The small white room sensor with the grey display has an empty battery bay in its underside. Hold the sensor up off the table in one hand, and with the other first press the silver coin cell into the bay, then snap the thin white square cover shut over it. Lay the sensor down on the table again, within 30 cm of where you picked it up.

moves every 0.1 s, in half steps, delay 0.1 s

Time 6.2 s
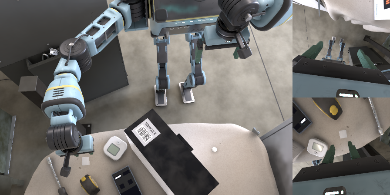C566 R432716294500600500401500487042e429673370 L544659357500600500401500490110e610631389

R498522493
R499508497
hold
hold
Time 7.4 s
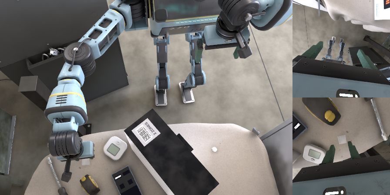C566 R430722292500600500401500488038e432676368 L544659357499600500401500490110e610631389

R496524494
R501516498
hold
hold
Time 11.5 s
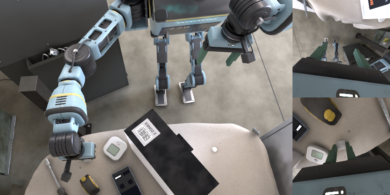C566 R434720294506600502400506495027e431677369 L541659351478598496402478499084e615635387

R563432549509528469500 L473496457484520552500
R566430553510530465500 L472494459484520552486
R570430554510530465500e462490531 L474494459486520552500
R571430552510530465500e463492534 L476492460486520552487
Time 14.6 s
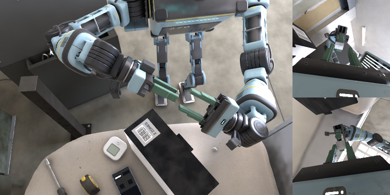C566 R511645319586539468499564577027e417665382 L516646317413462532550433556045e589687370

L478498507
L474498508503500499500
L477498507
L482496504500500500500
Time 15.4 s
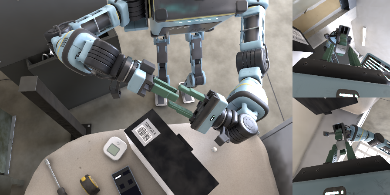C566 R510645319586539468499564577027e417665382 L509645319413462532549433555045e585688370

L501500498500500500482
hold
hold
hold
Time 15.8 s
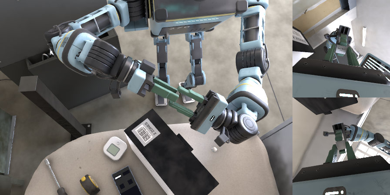C566 R511645319586539468499564577027e417665382 L509645319413462532549433555030e585687370

hold
hold
R500500500500500500510
R500500500500500500508
hold
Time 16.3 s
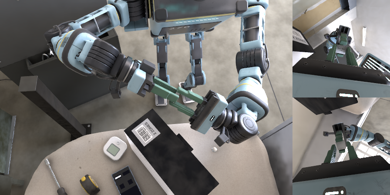C566 R511645319586539468499564577037e417665382 L509645319413462532549433555030e585687370

hold
R497498501 L504504499
R490496503 L511508498499500497500
R481492506 L523520493497500490500
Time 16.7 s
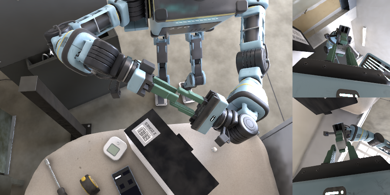C566 R510645319586539468499564577035e416665383 L510646319413463532549433556030e586688370

R476490509 L534536493495498479500
R476490509 L541554491493498466500
R483490507 L548570491489498454500
R488494504 L549576494485498446500
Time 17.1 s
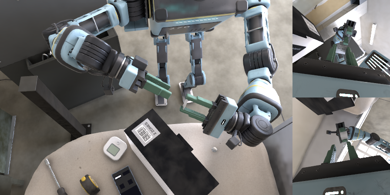C566 R505642321586539468499564577035e414666385 L518657317406486532531427560030e595687369

R493498502 L551580494484498444500
L551580494484496442500
R500500500 L553580493484496442500
L555580494484498442500
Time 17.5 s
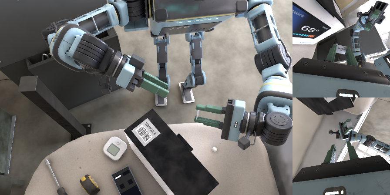C566 R504642321586539468499564577035e414666385 L528673316408525529502427569030e602684369

L556578492486498442500e528470505
L558578492486496442500
L560576491484496442500
L560576491484498442500
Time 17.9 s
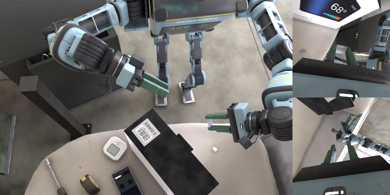C566 R504642322586539468499564577035e414665385 L540690314427565522471442576030e609679369

L560574491484498442500
L560574491484496442500
L563570490484496442500
L560568491485496444500
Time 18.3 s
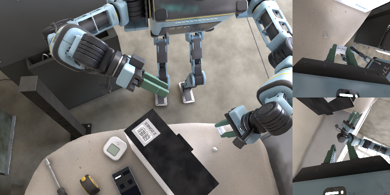C566 R504642322586539468499564577035e414666385 L554707312462592511449469581030e613677370

L556566492488496449500e506496502
L545562492488498460500
L532554494493500472500
L518544498495500484500
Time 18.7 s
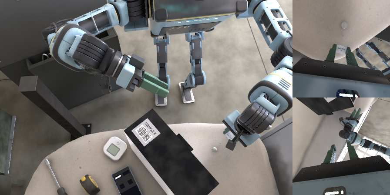C566 R504642322586539468499564577035e414666385 L566722310497600501442497581030e614677370

L506530500
L500516500
hold
hold
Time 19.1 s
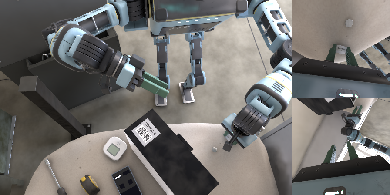C566 R504642322586539468499564577035e414665385 L566727310500600500442500581030e615679370

hold
L500502500
L500504500
L500506500
L500508500
L500508500
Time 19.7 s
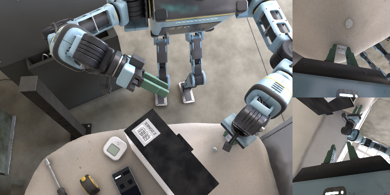C566 R504642322586539468499564577035e414665385 L566727310499600500442500581030e615680370

L500508500
L500506500
hold
hold
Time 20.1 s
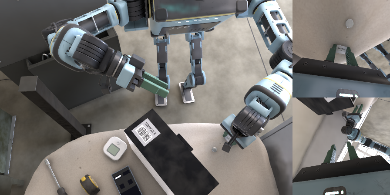C566 R504642322586539468499564577035e414666385 L566729310499600500442500581030e615681370

hold
L500500500501500498500
L500502500
L500506500
L500508500
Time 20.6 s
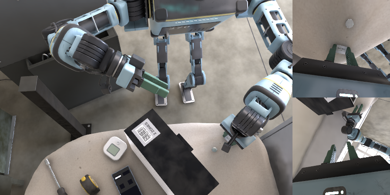C566 R504642322586539468499564577035e414665385 L566729310500600500442500581030e614681370

L500510500
hold
hold
hold
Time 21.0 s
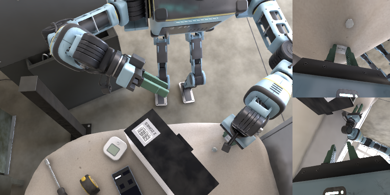C566 R504642322586539468499564577035e414665385 L566729310500600500442500581030e614681370

hold
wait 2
L500500500500500500500
hold
hold
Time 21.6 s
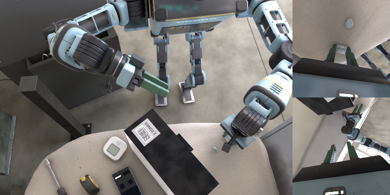C566 R504642322586539468499564577035e414666385 L566729310500600500442500581030e614681370

hold
hold
L501502498500500500510
L501502498500500500509
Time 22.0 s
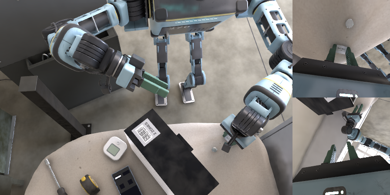C566 R504642322586539468499564577035e414666385 L566729310500600500442500581030e615681370

hold
hold
L497498501
L497492501
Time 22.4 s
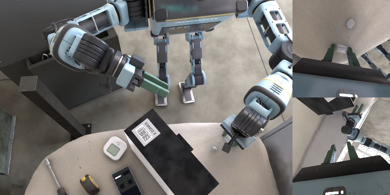C566 R504642322586539468499564577035e414665385 L566729310500600500442500581039e614681370

L497476501497500503500
R502504501 L491446501492502512500
R508512503498498506500 L483420500486504521500
R518528504492496516500 L472404501481506531500
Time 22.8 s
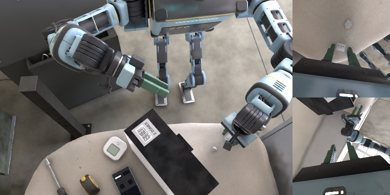C566 R504643322586539468499564576035e414666385 L565721310494600496443500582039e618677371

R530548504489494526500 L464396500476510540500e548480514
R544570507483490536500 L461390501474510546500e551484518
R552586509480486546497 L458388500470510549500e545494516
R556594511478486552500 L457388502470512549500e541502516
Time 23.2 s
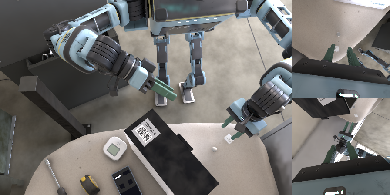C566 R512655323578555469479569569035e419664381 L557697310463591479448498586039e628674374

R556594509477486554500 L459386503470512549500
R556594503477486554500 L459384503470512549500
R554590496477484554500 L461384503470510549500
R553586482476484551500e577474461 L461384503470510549500e508516503
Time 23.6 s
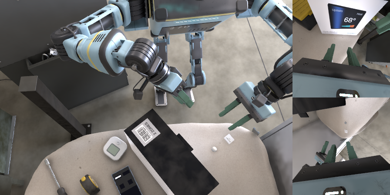C566 R524676324554576465445564553032e431659373 L548672311432565466456501590039e633676376

R552584471476486551500e587474462 L460382505470512549500e498516499
R552582461475486553500e600482461 L462382506470512549500e489518494
R552580453477486554500e608490463 L464386507470512549500e482522492
R552576448478486552500e612496469 L468396506474510546500
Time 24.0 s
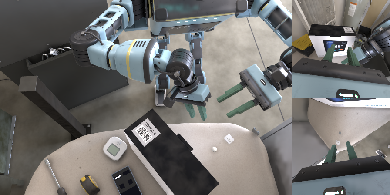C566 R534692318530585456420547537032e446656366 L541649312413533462462505592039e632678376

R551576450476486551500e619502475 L473412505479508537500
R550576454477486549500e618512482 L480438504485506526500
R544570458481488544500e608522489 L487464502490504516500
R535562466484490533500e585526493 L494486500
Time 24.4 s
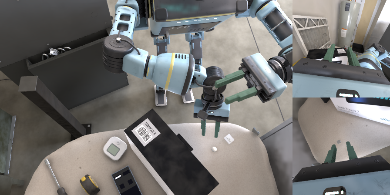C566 R547710306499582442403513521032e477658360 L535628314406500465466510593039e626681373

R522552478488494521500e556526496 L497498501499500502500
R510534489494498511500e530518498
R503522497e511508499
Re503504499
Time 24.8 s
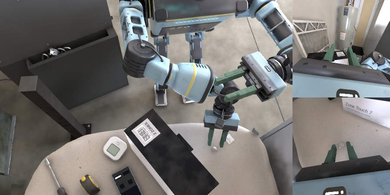C566 R551720301490577437401500517032e485662360 L535628314406498466466511593039e626681373

R500504500500500500500
hold
R500500500
hold
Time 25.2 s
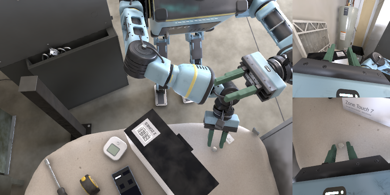C566 R551721302490577437401500517032e485662359 L535628314406498466466511593039e626681373

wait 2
R501502492
R501506484500500500497
R501514484
R501518485
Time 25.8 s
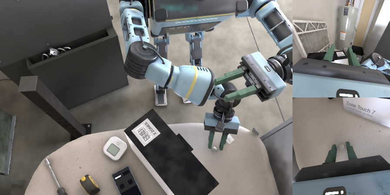C566 R551722299490577437401500517029e486664359 L534628314406498466466511593039e626681373

R499516491
R499512497
R500508500
hold
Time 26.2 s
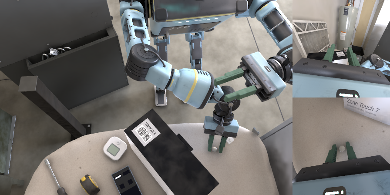C566 R551725298490577437401500517029e486666359 L534628314406498466466511593039e626681373

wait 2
R500502500
R500504500
R500508500
R500508500
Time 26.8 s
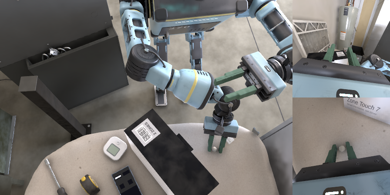C566 R551725298490577437401500517029e487666359 L534628314406498466466511593039e626681373

R500508500
R500510500
L501500498
hold
hold
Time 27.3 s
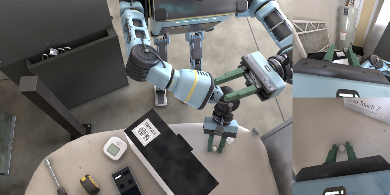C566 R551726298489576436401500517029e487666359 L535628314406498466466511593039e626681373

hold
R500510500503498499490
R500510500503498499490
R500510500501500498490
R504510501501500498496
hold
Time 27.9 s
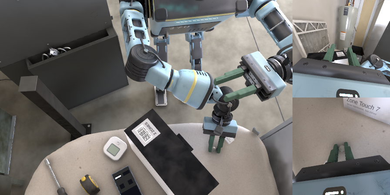C566 R551726298490576436401500516020e486666359 L534627314406498466466511593039e626681373

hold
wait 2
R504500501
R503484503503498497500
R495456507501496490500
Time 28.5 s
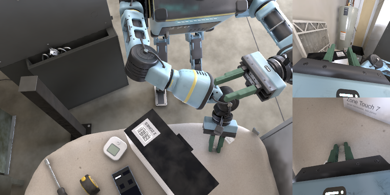C566 R551726298490577437401501516019e486666359 L535628314406498466466511593039e626681373

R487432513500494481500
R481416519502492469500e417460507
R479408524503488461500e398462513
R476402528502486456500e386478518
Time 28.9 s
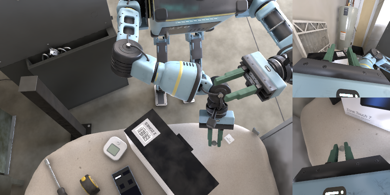C566 R547707302511577437403522510020e468658360 L535628314406498466466511593039e626681373

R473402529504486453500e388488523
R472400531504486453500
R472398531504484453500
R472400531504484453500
